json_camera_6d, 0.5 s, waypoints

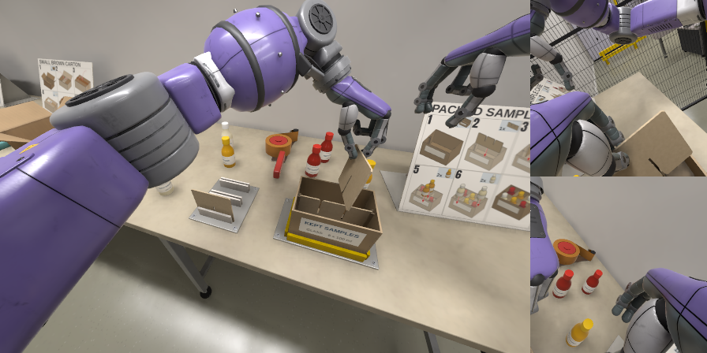R 319 -118 325, 0 75 66, -10 -66 75, 46, tips 15 16 124, 24 78 125, 6 77 125, -10 40 66. L 179 -46 348, 8 84 53, -95 -10 30, 0, tips 16 -43 123, 21 -57 126, 4 -55 126, -10 -41 66. Base. Head -7 41. Camera 419, 0 -75 -66
{"right": {"position": [0.319, -0.118, 0.325], "rotation": [-0.995, 0.067, -0.079, -0.103, -0.656, 0.747], "gripper": 0.046, "thumb": [0.015, 0.016, 0.124], "index": [0.024, 0.078, 0.125], "middle": [0.006, 0.077, 0.125], "ring": [-0.010, 0.040, 0.066]}, "left": {"position": [0.179, -0.046, 0.348], "rotation": [-0.309, 0.528, -0.791, -0.947, -0.098, 0.305], "gripper": 0.000, "thumb": [0.016, -0.043, 0.123], "index": [0.021, -0.057, 0.126], "middle": [0.004, -0.055, 0.126], "ring": [-0.010, -0.041, 0.066]}, "base": [0.000, 0.000, 0.000], "head": [-0.129, 0.720]}

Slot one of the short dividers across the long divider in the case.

{"right": {"position": [0.318, -0.117, 0.325], "rotation": [-0.995, 0.067, -0.079, -0.103, -0.656, 0.747], "gripper": 0.046, "thumb": [0.015, 0.016, 0.124], "index": [0.024, 0.078, 0.125], "middle": [0.006, 0.077, 0.125], "ring": [-0.010, 0.040, 0.067]}, "left": {"position": [0.195, -0.031, 0.350], "rotation": [-0.385, 0.512, -0.767, -0.919, -0.141, 0.367], "gripper": 0.000, "thumb": [0.015, -0.053, 0.119], "index": [0.021, -0.052, 0.124], "middle": [0.005, -0.050, 0.123], "ring": [-0.010, -0.041, 0.066]}, "base": [0.000, 0.000, 0.000], "head": [-0.129, 0.719]}
